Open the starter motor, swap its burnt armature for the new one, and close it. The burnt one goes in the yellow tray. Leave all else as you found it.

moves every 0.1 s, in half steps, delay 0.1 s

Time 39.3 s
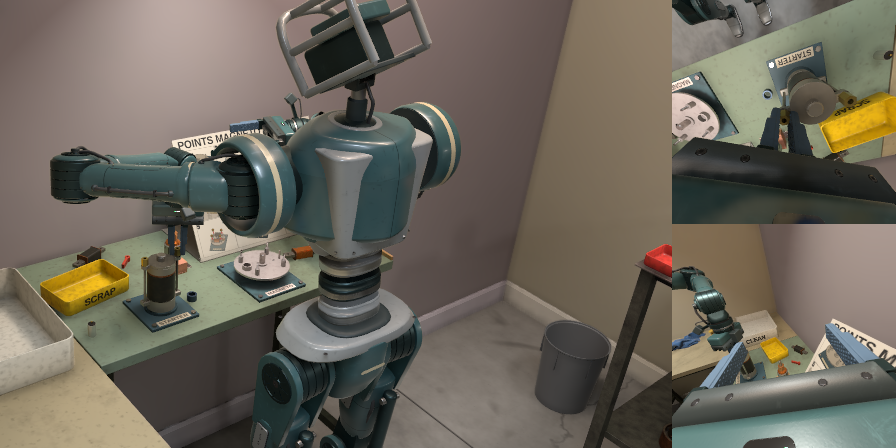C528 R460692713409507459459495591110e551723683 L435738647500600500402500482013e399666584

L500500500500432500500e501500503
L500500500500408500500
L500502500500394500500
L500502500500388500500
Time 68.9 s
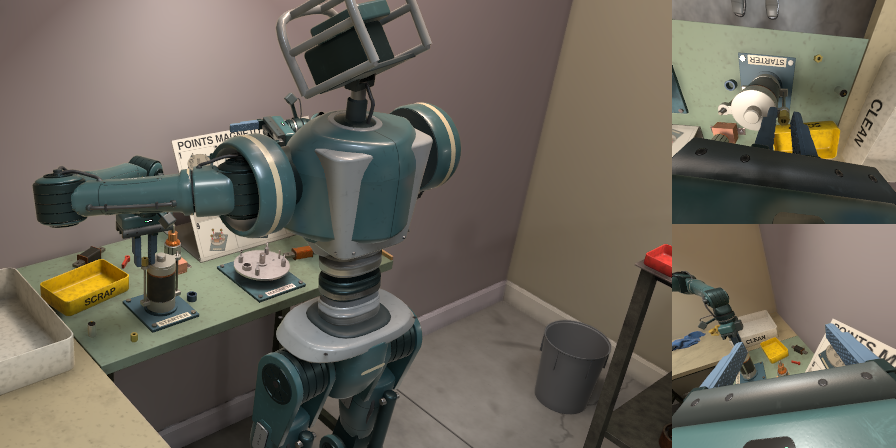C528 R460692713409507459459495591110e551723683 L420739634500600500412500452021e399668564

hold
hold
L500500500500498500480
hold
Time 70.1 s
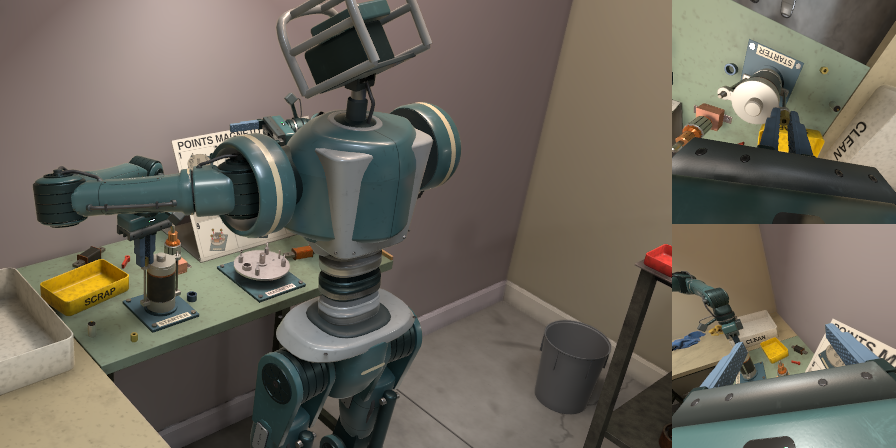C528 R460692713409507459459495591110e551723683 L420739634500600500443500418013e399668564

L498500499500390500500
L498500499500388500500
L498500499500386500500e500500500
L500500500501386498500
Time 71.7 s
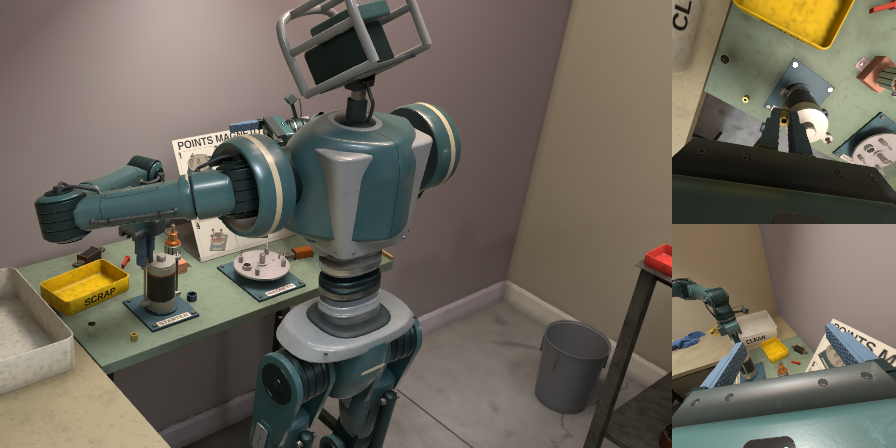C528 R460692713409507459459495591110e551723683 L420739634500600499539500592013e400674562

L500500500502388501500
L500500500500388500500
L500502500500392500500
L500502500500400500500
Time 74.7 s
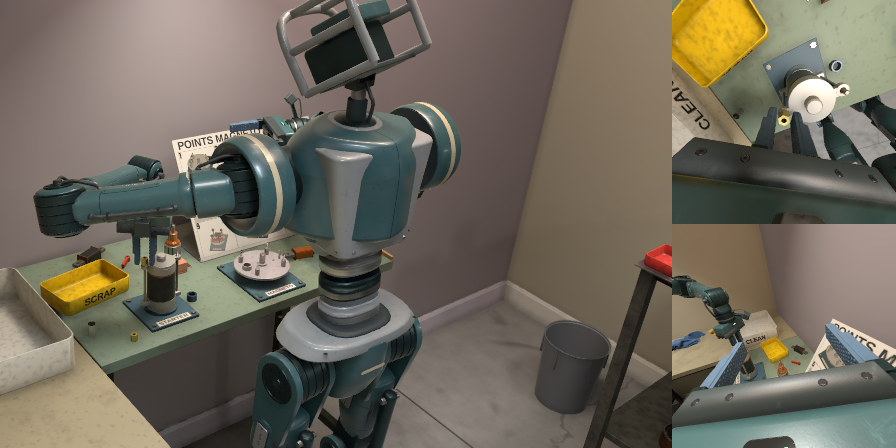C528 R460692713409507459459495591110e551723683 L420739634500600500600500496021e400672563

L500500500500612500500
L500500500500612500500
L500500500500612500500e497488505
L500500500502612501500
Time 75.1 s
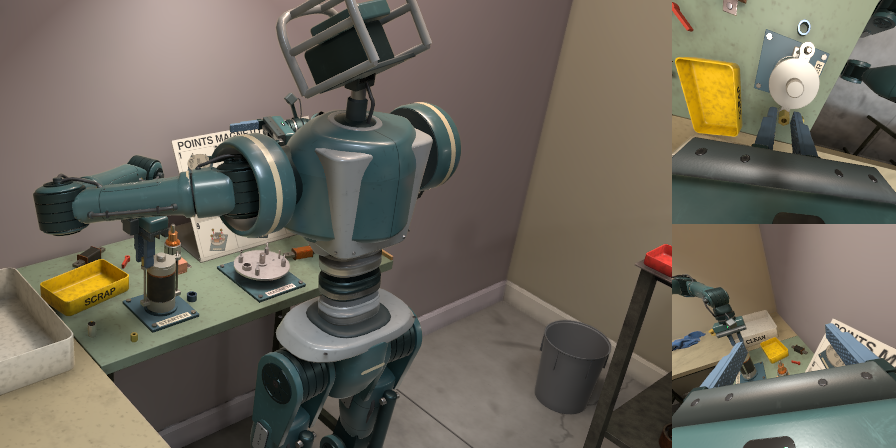C528 R460692713409507459459495591110e551723683 L420739634500600500564500423021e399671563

L500500500500612500500
L500500500500612500500
L500500500500612500500
L500500500500612500500
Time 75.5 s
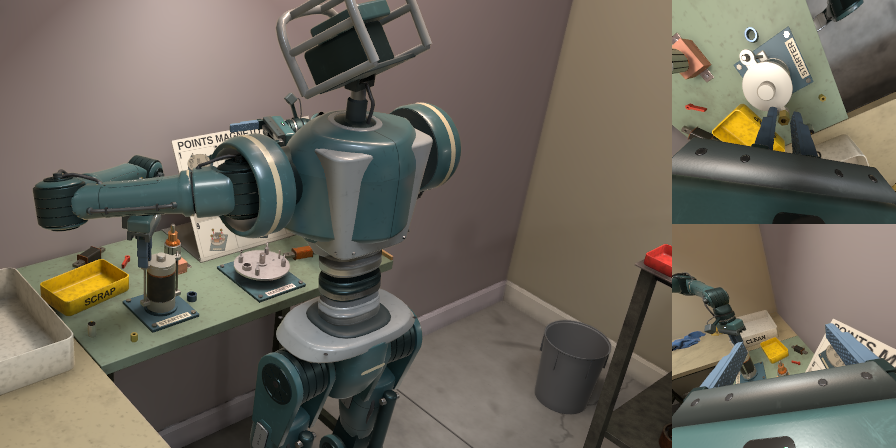C528 R460692713409507459459495591110e551723683 L420739634500600500486500401021e399669563

L500498500500610500500e498490504
L500500500500602500500
L500500500500586500500
L500500500500552500500
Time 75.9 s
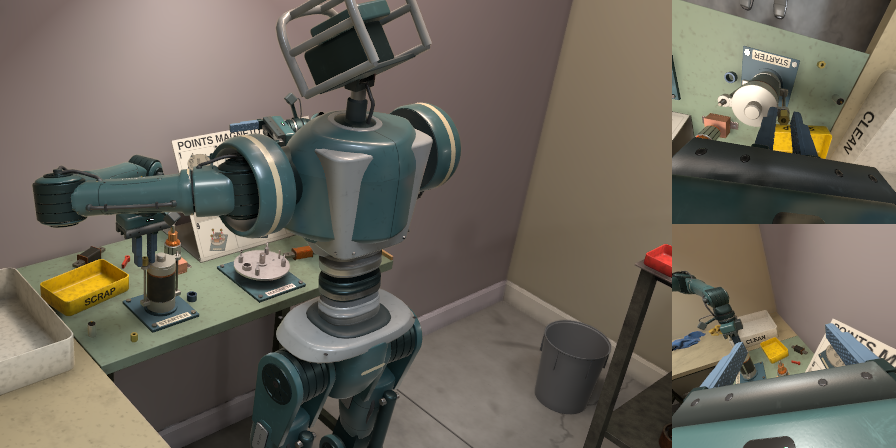C528 R460692713409507459459495591110e551723683 L420739634500600500419500441021e399667564

hold
hold
hold
L500500500500500500480
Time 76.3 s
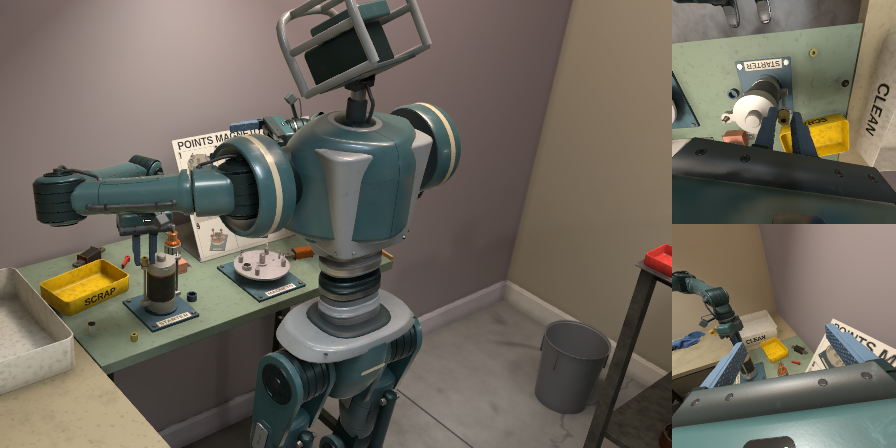C528 R460692713409507459459495591110e551723683 L420739634500600500408500461021e399667564

hold
hold
hold
L498500499500480500500
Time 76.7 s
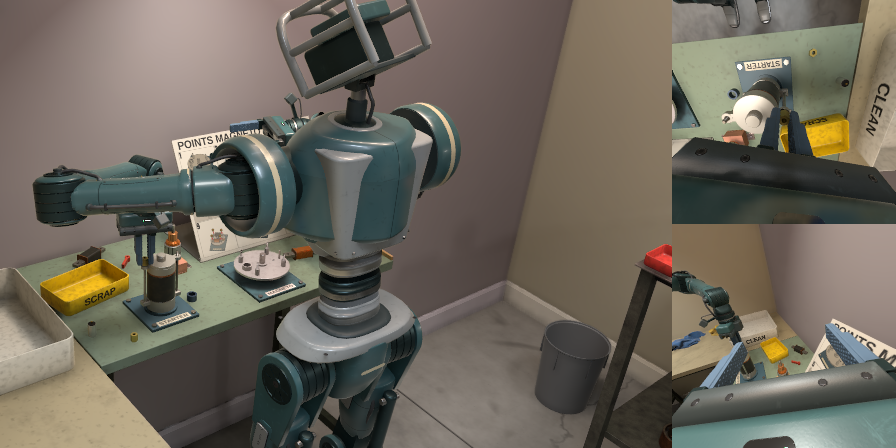C528 R460692713409507459459495591110e551723683 L420739634500600500408500461013e399667564

L498500499500446500500
L498500499500418500500
L498500499500400500500e501500503
L500500500500390500500
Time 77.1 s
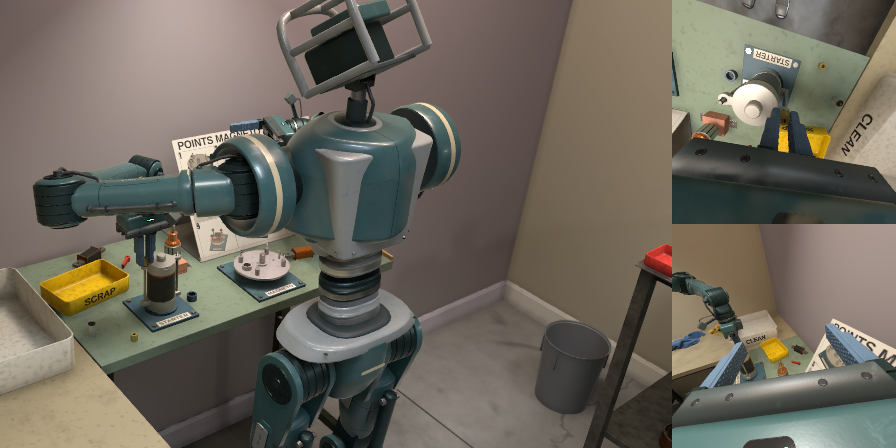C528 R460692713409507459459495591110e551723683 L420739634500600500434500425013e399668563

L500500500500390500500
L500500500500388500500
L498500499500388500500
L498500499500388500500
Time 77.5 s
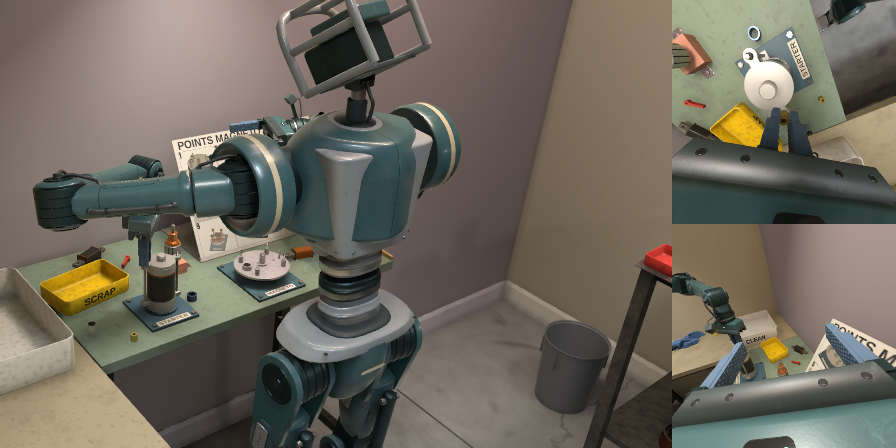C528 R460692713409507459459495591110e551723683 L420739634500600500511500401013e399669563

L500500500500388500500e500502500
L500500500500390500500
L500502500500388500500
L500502500500388500500
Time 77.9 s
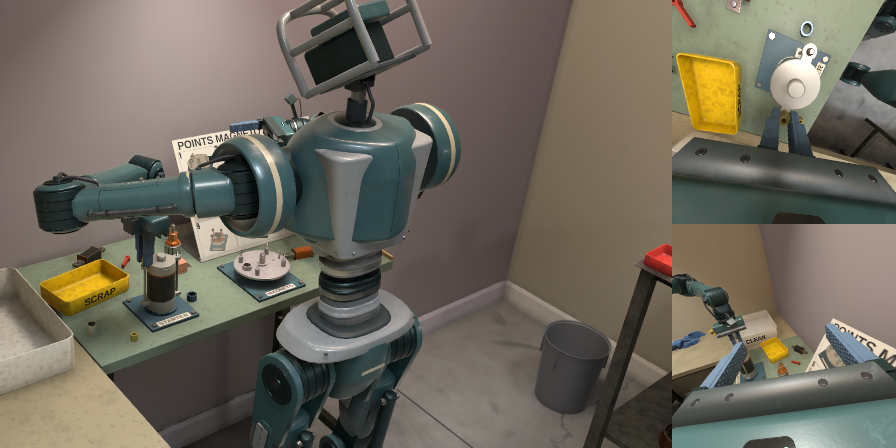C528 R460692713409507459459495591110e551723683 L420738634500600500581500441013e399670563

L500502500501388498500
L500502500501388498500
L500502500501388498500e501502498
L500502500501388498500
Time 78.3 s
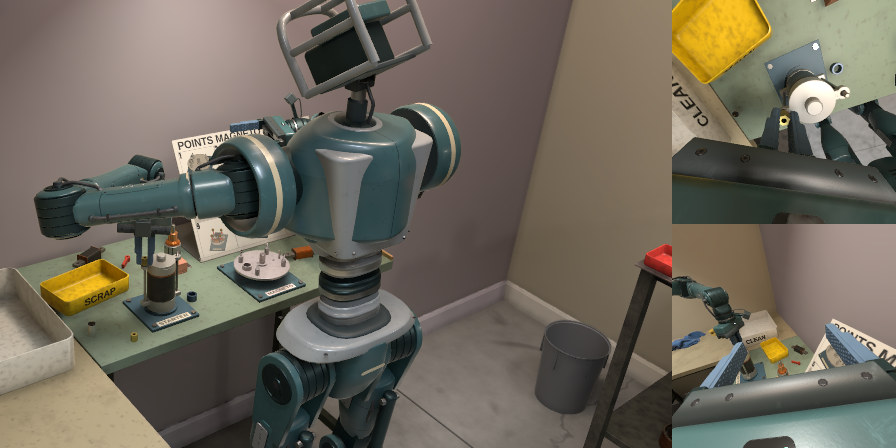C528 R460692713409507459459495591110e551723683 L420738634500600500598500521013e400673563

L500502500501388498500
L500502500501388498500
L500502500501388498500
L500502500501388498500
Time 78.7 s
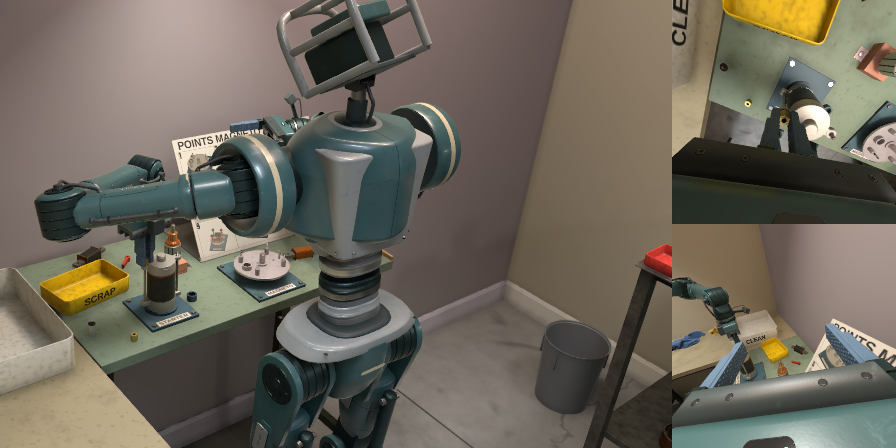C528 R460692713409507459459495591110e551723683 L420738634500600500550501587013e400674562

L500502500501388498500e502504496
L500502500501388498500
L500502500502388501500
L500502500502394501500
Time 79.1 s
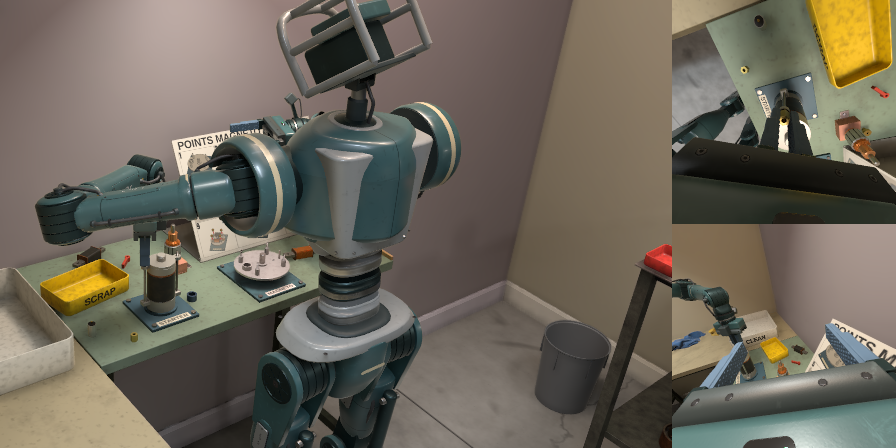C528 R460692713409507459459495591110e551723683 L420738634500600499469501595013e400675562

L500502500502406501500
L500502500502432501500
L500502500502466501500
hold
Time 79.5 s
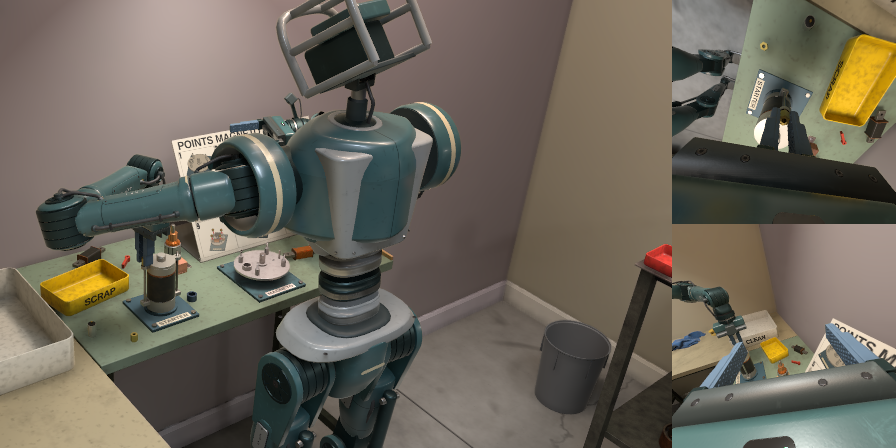C528 R460692713409507459459495591110e551723683 L420738634500600499421500561013e401677562

hold
L500502500502502501510
L500502500502502501508
hold
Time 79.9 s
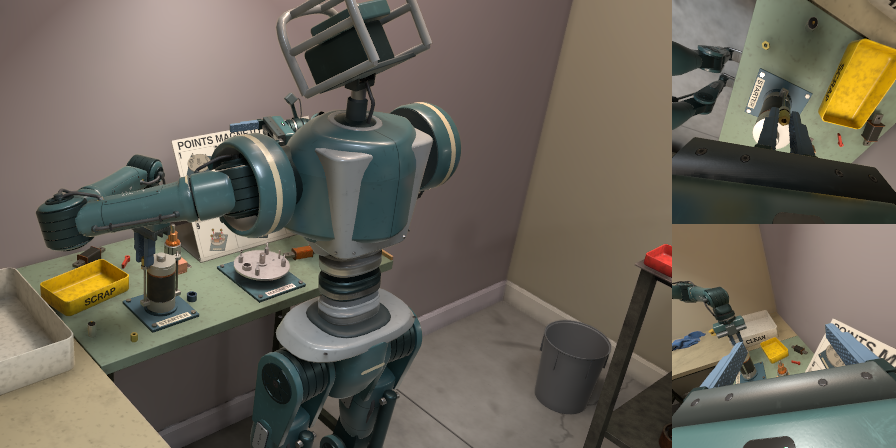C528 R460692713409507459459495591110e551723683 L420739634500600500420500560021e401678562

hold
L500500500500506500500
L500500500500536500500e497490503
L500500500500570500500
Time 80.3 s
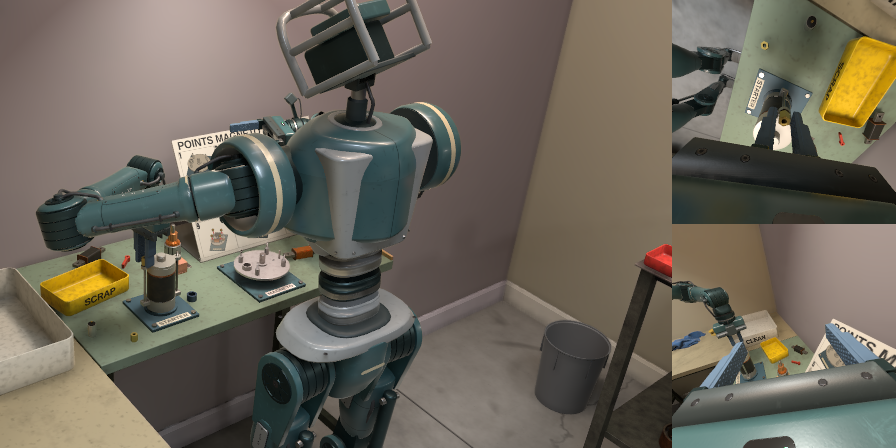C528 R460692713409507459459495591110e551723683 L420739634500600500423500564021e401678561

L500498500500592500500
L500500500500604500500
L499500502500610500500
L500500500500612500500
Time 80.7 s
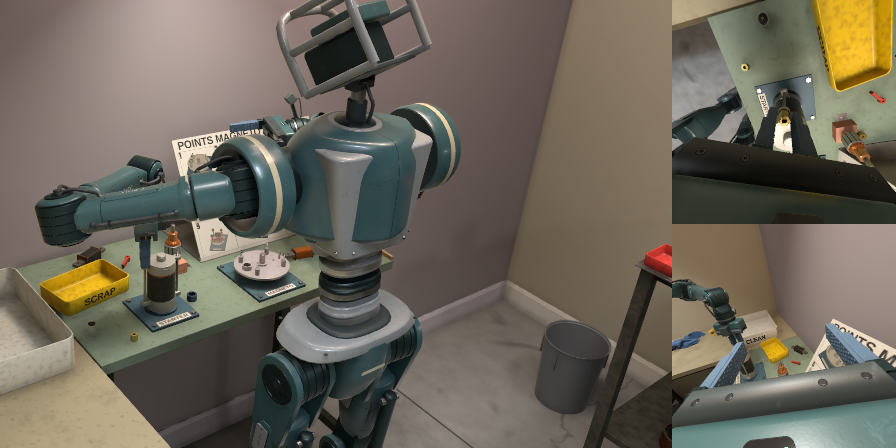C528 R460692713409507459459494591110e551723683 L420739634500600500483500599021e400676562

L500500500500612500500e497488501
L500500500500610500500
L500500500500610500500
L500500500500612500500
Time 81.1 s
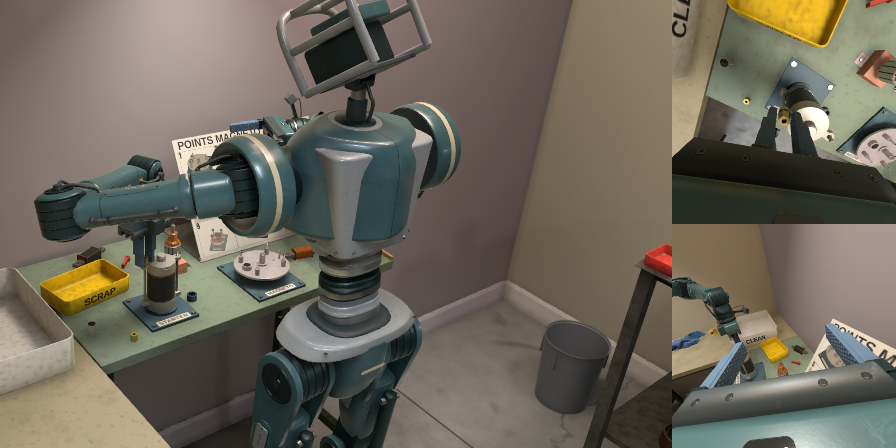C528 R460692713409507459459495591110e551723683 L420739634500600500562500579021e400674562

L500500500502612501500
L500500500502612501500e497488501
L500500500500612500500
L500500500500612500500
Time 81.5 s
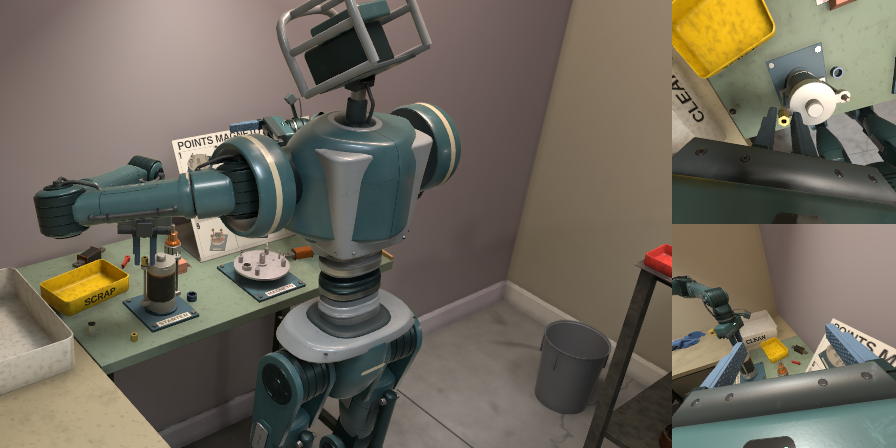C528 R460692713409507459459495591110e551723683 L420739634500600500600500507021e400672562

L500500500500612500500
L498500499500612500500
L498500499500612500500
L500500500500612500500e498488504
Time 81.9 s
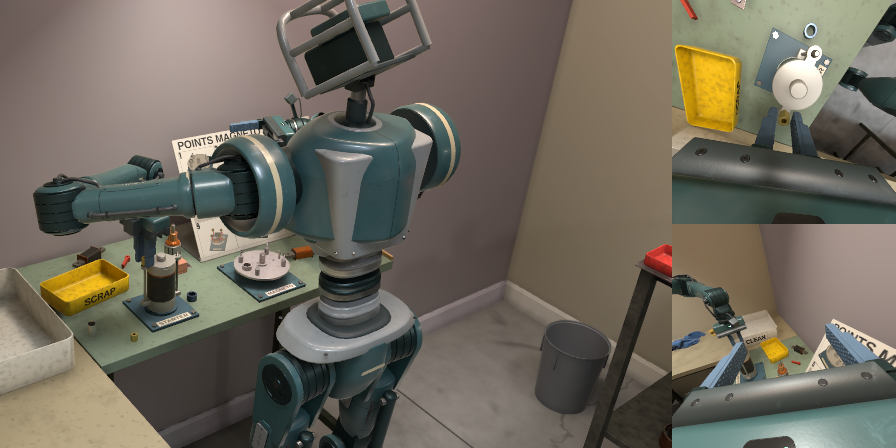C528 R460692713409507459459495591110e551723683 L420739634500600500572500431021e399671563

L500500500500612500500
L500500500500612500500
L500500500500612500500
L500500500500612500500
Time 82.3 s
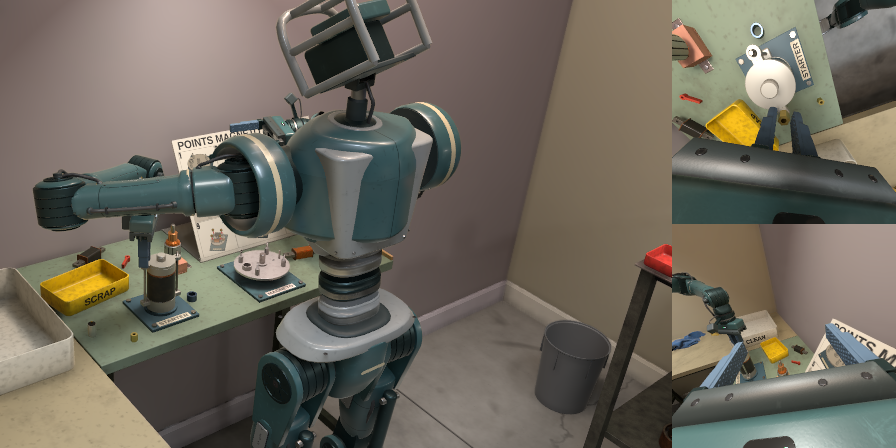C528 R460692713409507459459495591110e551723683 L420739634500600500496500400021e399669563

L500500500500612500500
L500500500500610500500e497486505
L500500500500600500500
L500500500500584500500
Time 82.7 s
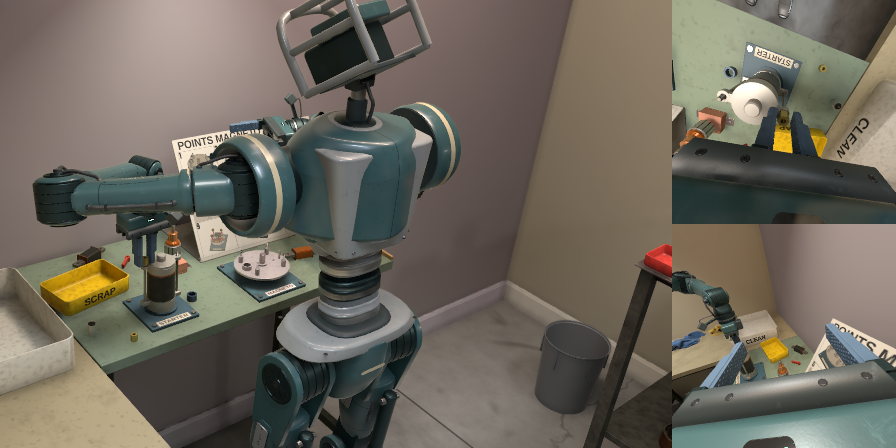C528 R460692713409507459459495591110e551723683 L420739634500600500425500434021e399667564

L500500500500552500500
hold
hold
hold
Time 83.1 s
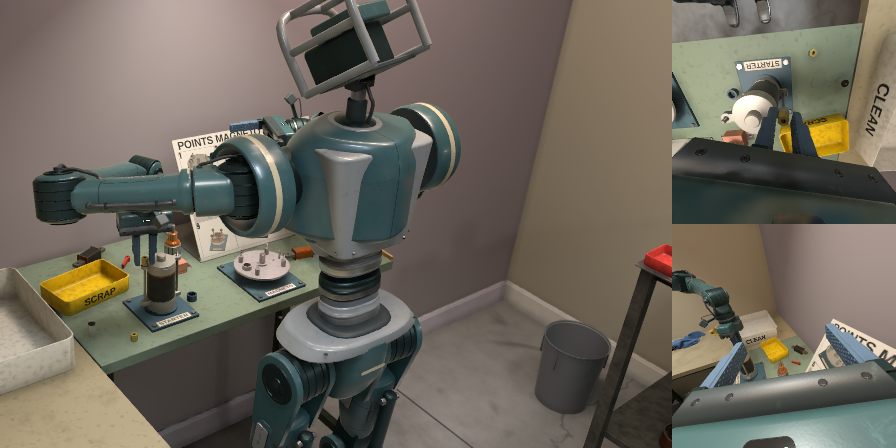C528 R460692713409507459459495591110e551723683 L420739634500600500408500461021e399667564

L500500500500500500480
hold
hold
hold
L498500499500480500500
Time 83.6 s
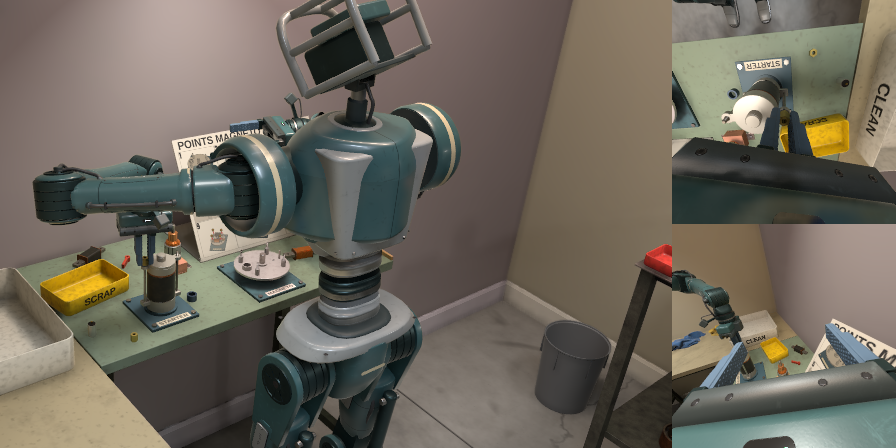C528 R460692713409507459459495591110e551723683 L420739634500600500408500461013e399667564

L498500499500448500500
L498500499500418500500
L500500500500398500500
L500500500500390500500
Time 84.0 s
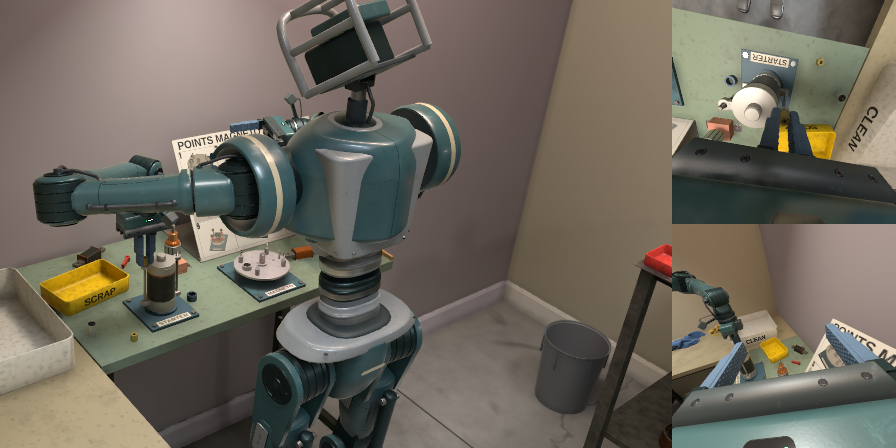C528 R460692713409507459459495591110e551723683 L420739634500600500427500432013e399667564

L498500499500388500500
L498500499500388500500e501502498
L498500499500388500500
L500500500500388500500
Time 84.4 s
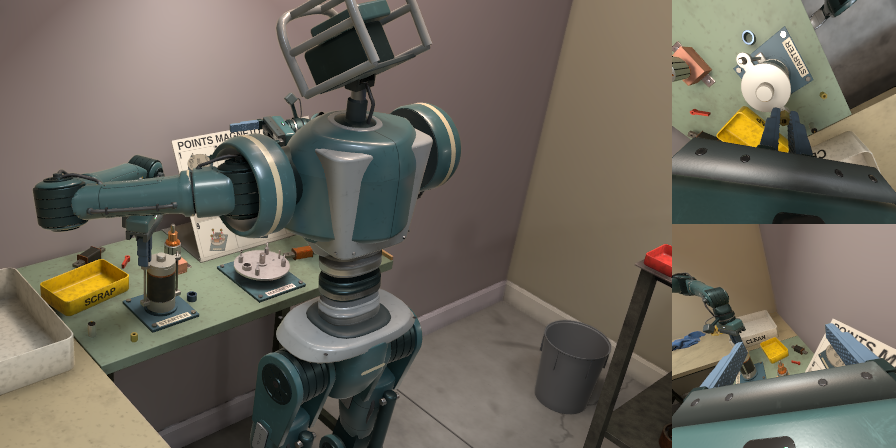C528 R460692713409507459459495591110e551723683 L420739634500600500501500400013e399669563

L500500500500388500500
L500500500500388500500
L500500500500388500500e500502500
L500500500500388500500
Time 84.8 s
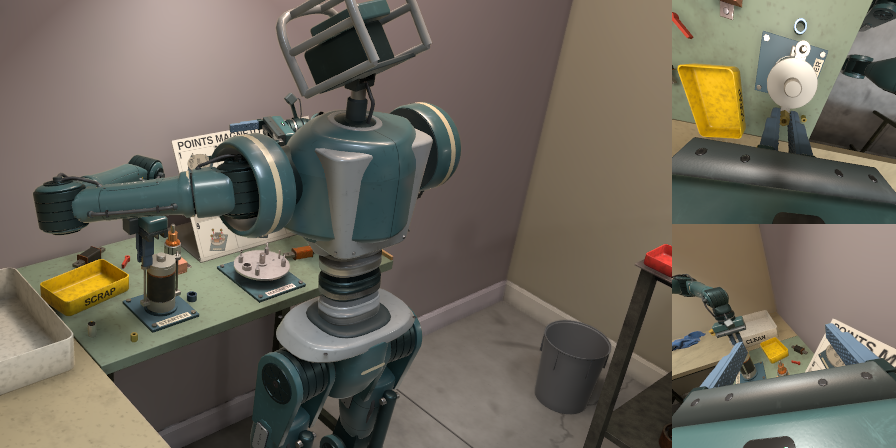C528 R460692713409507459459495591110e551723683 L420739634500600500575500433013e399671563

L500500500501388498500
L500500500501388498500
L500500500500388500500
L500500500500388500500
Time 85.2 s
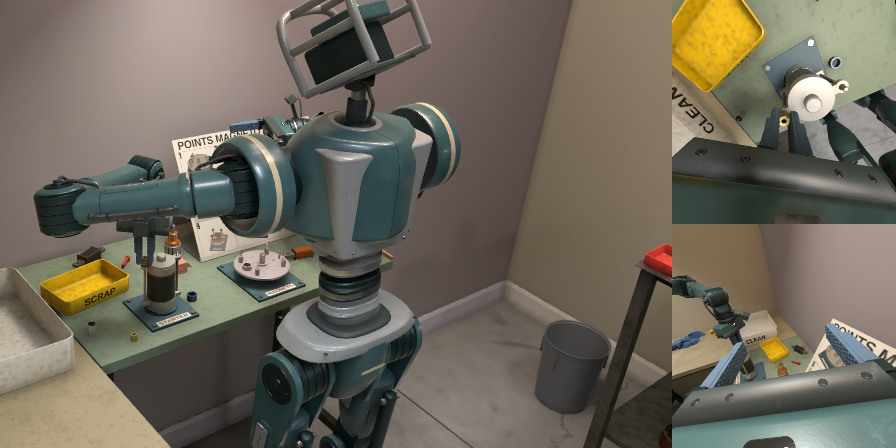C528 R460692713409507459459495591110e551723683 L420739634500600500599500510013e400672563

L500500500501388498500e501502498
L500500500501388498500
L500500500501388498500
L500500500501388498500
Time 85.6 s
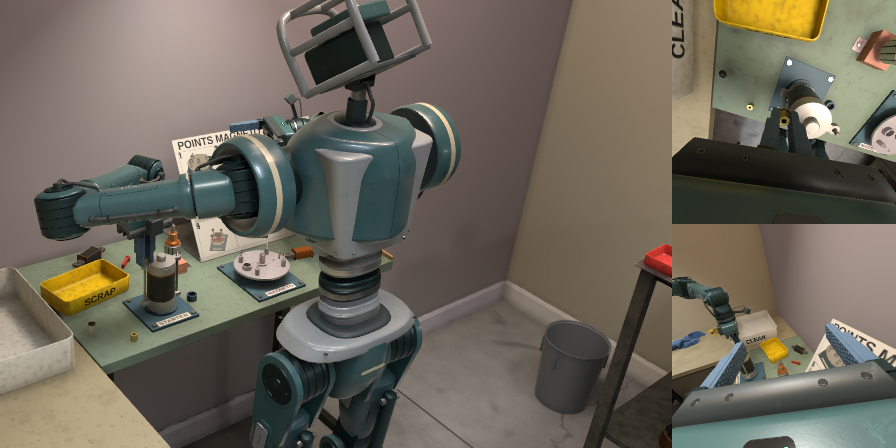C528 R460692713409507459459495591110e551723683 L420739634500600500559500581013e400673562

L500500500500388500500
L500500500500388500500
L500500500501388498500e502504496
L500502500500394500500
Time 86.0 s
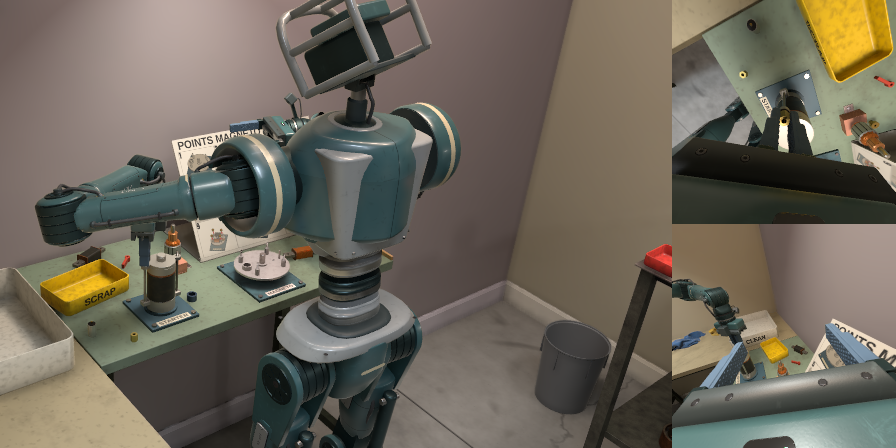C528 R460692713409507459459495591110e551723683 L420738634500600500479500598013e401676562

L500502500500404500500
L500502500500432500500
L500502500500468500500
hold
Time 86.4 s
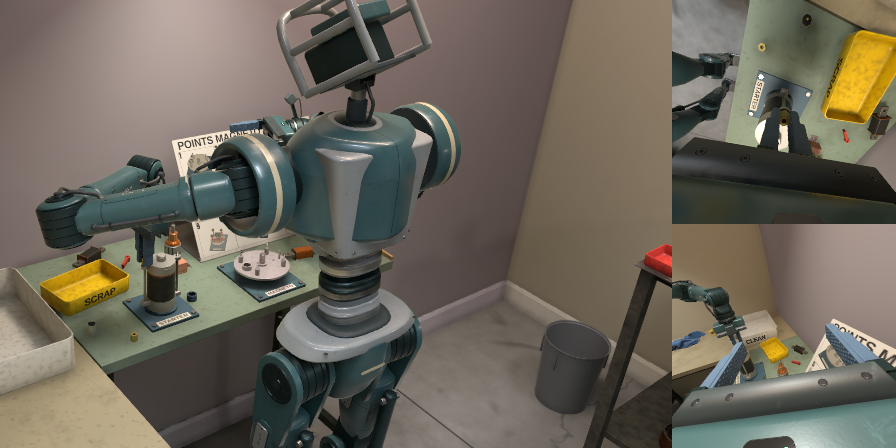C528 R460692713409507459459495591110e551723683 L420738634500600499422500563013e401677562

hold
L500502500500500500510
L500502500502500501508
hold
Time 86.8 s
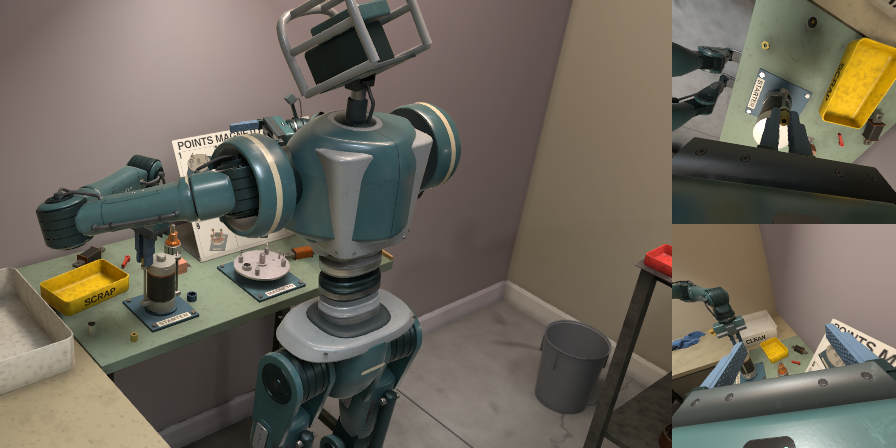C528 R460692713409507459459495591110e551723683 L420738634500600499420500560014e401677562

hold
L500498500500506500500
L500498500500536500500
L500500500500568500500
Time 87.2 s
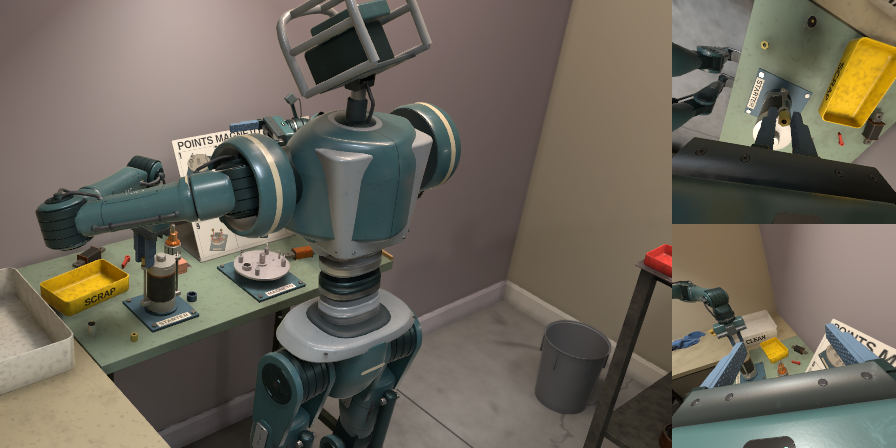C528 R460692713409507459459495591110e551723683 L420739634500600500421500561021e401677561

L500500500500592500500
L500500500500606500500e497486503
L500500500500610500500
L498500499500612500500
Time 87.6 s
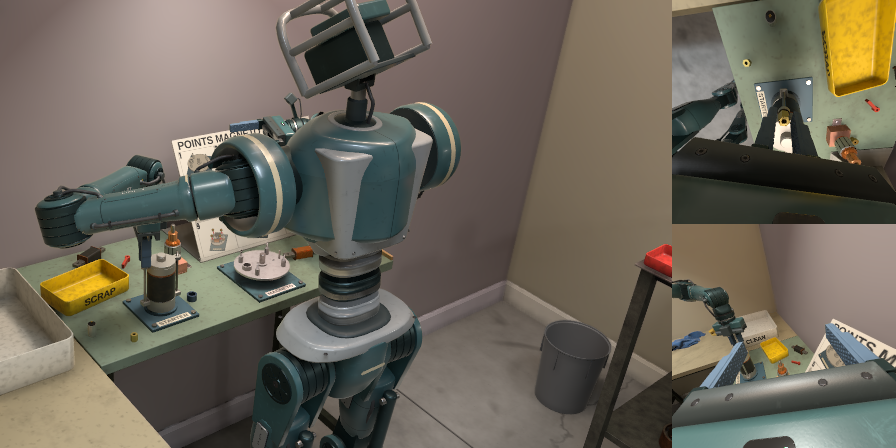C528 R460692713409507459459495591110e551723683 L420739634500600500473500596021e401675562

L500500500500612500500
L500498500500610500500
L500500500500612500500
L500500500502614501500e497488501
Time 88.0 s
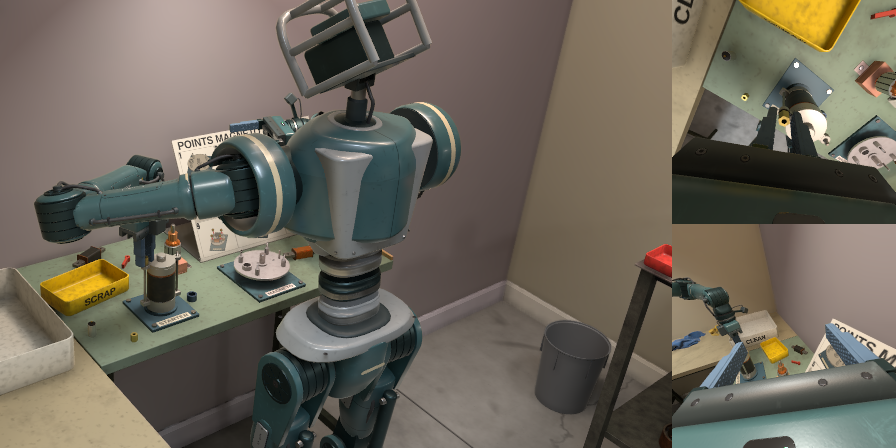C528 R460692713409507459459495591110e551723683 L420738634500600500553500585021e400674562

L500500500502612501500
L500500500500612500500
L500500500500610500500
L500500500500612500500
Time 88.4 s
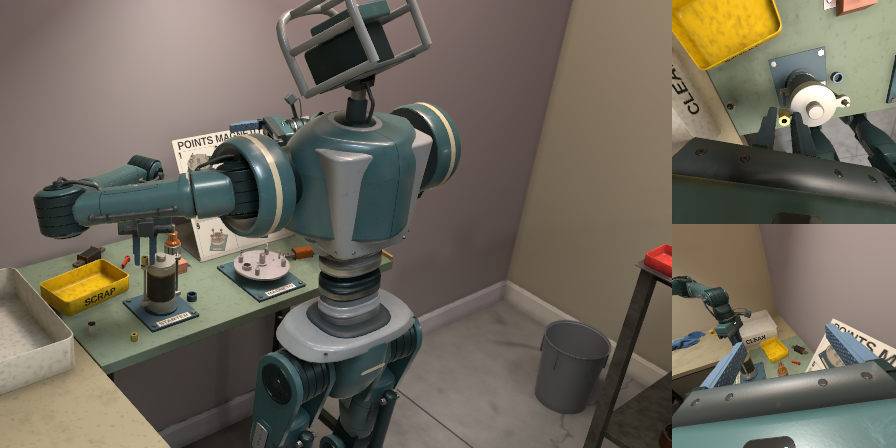C528 R460692713409507459459495591110e551723683 L420739634500600500599500517021e400672562

L500500500500612500500
L500500500500612500500e497490501
L500500500502612501500
L500498500502612501500
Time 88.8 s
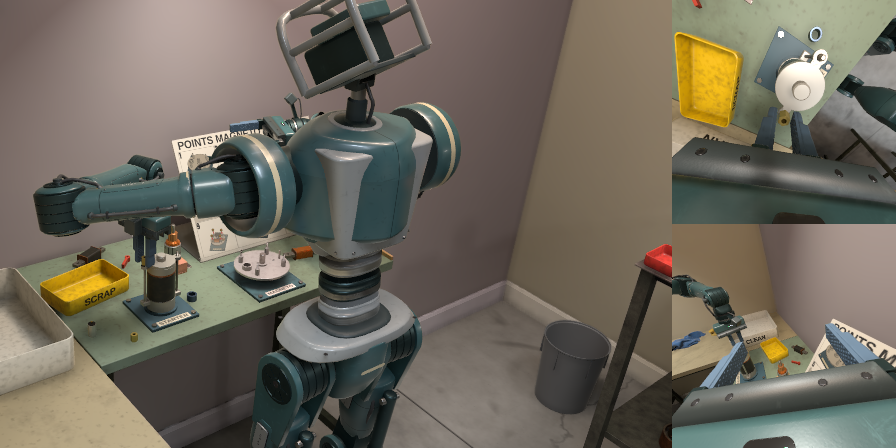C528 R460692713409507459459495591110e551723683 L420739634500600500579500438021e399671563

L500500500500612500500
L500500500499612502500e497488505
L500500500499612502500
L500498500500614500500
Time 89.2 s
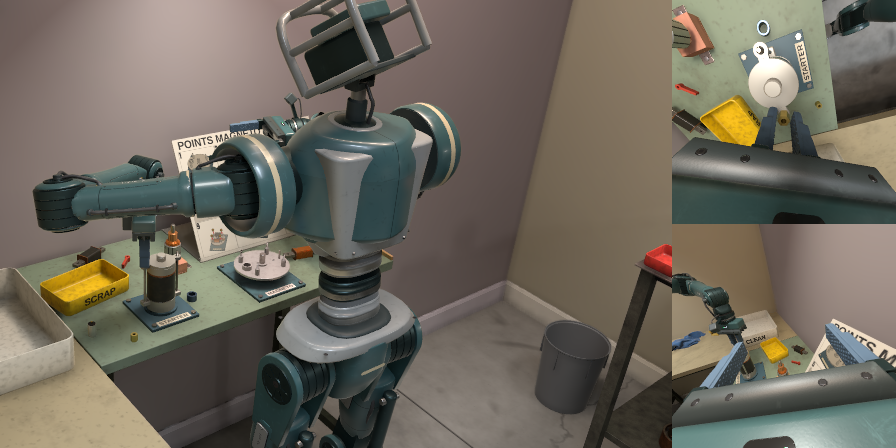C528 R460692713409507459459495591110e551723683 L420738634500600500507500400021e399669563

L500500500500612500500
L498500499500610500500
L500500500500600500500
L500500500500584500500
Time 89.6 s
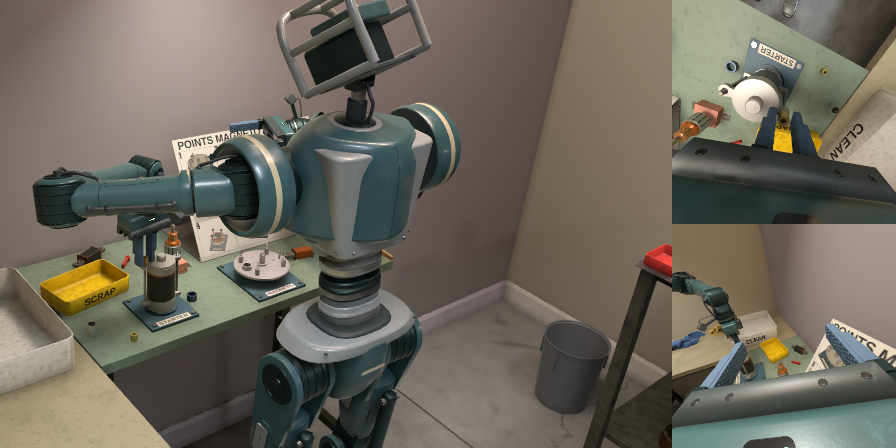C528 R460692713409507459459495591110e551723683 L420738634500600500430500428021e399668563

L500500500500550500500
L500500500500518500500
Le499494502
hold
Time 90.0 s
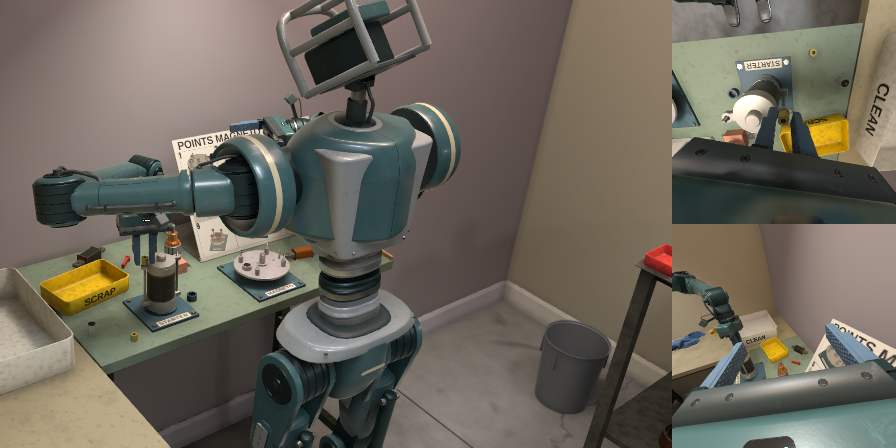C528 R460692713409507459459495591110e551723683 L420738634500600500408500461021e399667563

hold
L500500500500500500480
hold
hold
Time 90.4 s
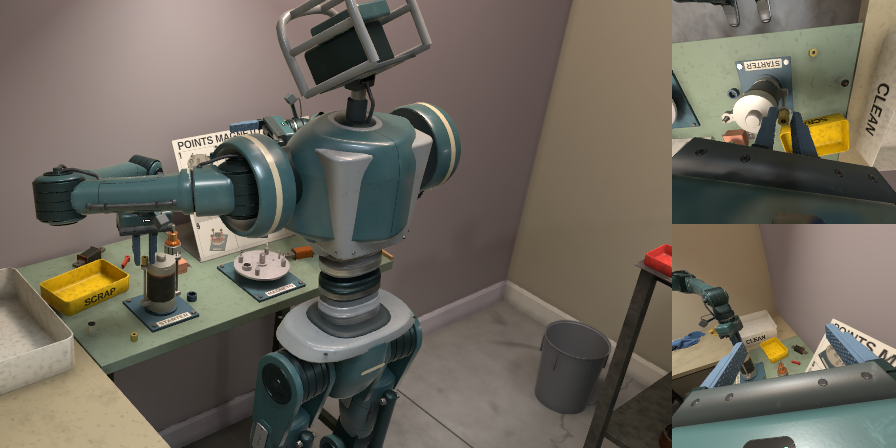C528 R460692713409507459459495591110e551723683 L420738634500600500408500461017e399667564

hold
L498500499500494500500
L498500499500464500500
L498500499500430500500
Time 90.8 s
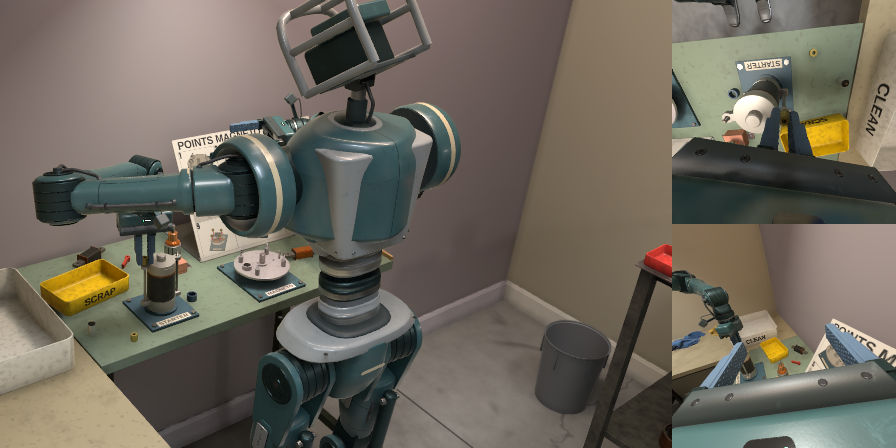C528 R460692713409507459459495591110e551723683 L420738634500600500408501460013e399667564

L498500499500406500500
L498500499498394499500
L498500499498388499500e500502500
L498500499500388500500
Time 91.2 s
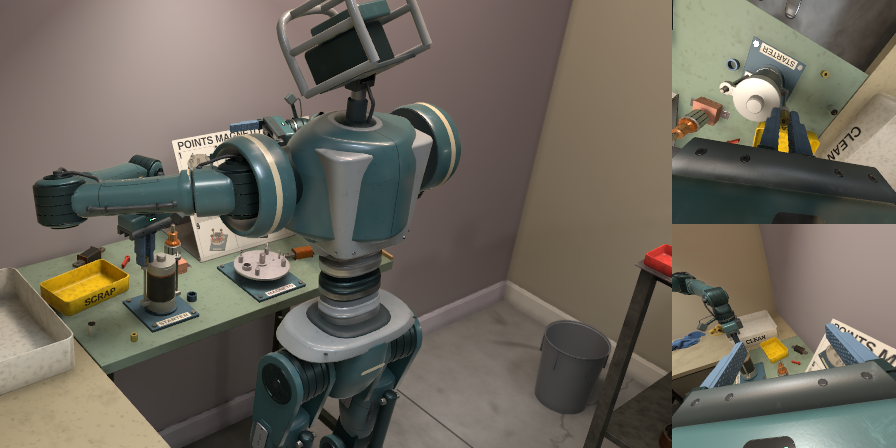C528 R460692713409507459459495591110e551723683 L420738634500600500450500413013e399668563

L498500499500390500500
L498500499500388500500
L498500499500386500500
L498500499501388498500e501502498
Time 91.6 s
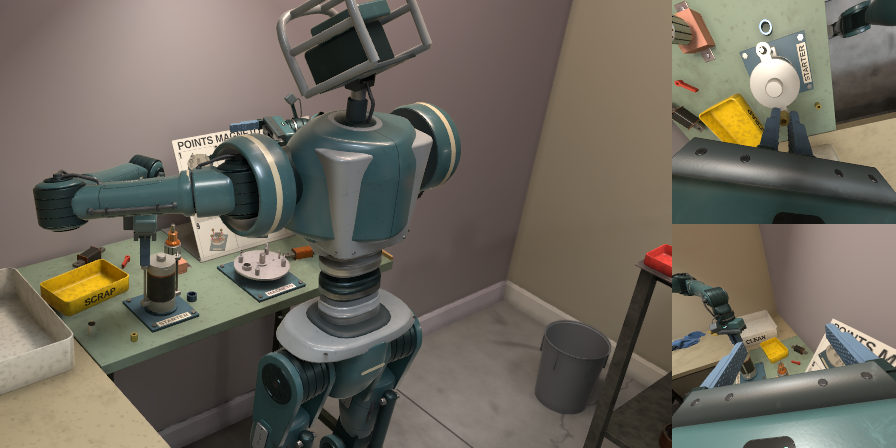C528 R460692713409507459459495591110e551723683 L420738634500600500531500405013e399670563

L498500499501388498500
L498500499501386498500
L498500499501388498500
L498500499500388500500
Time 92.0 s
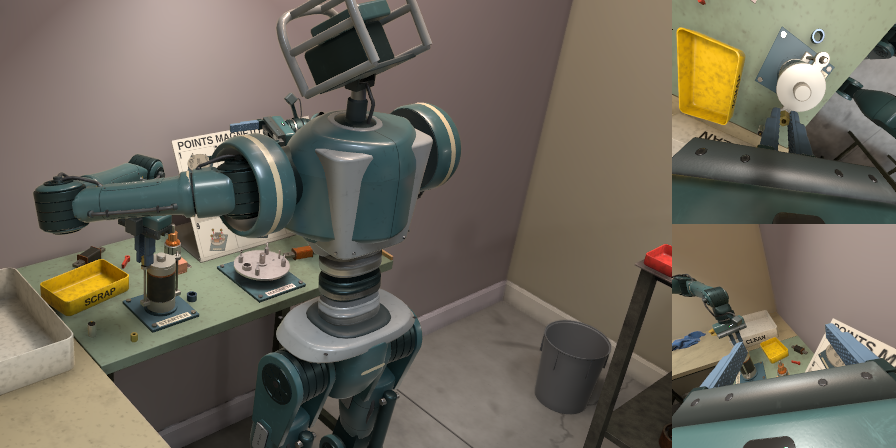C528 R460692713409507459459495591110e551723683 L420738634500600500592500460013e399671563

L498500499500388500500
L498500499500388500500e500502496
L500500500500388500500
L500500500500388500500
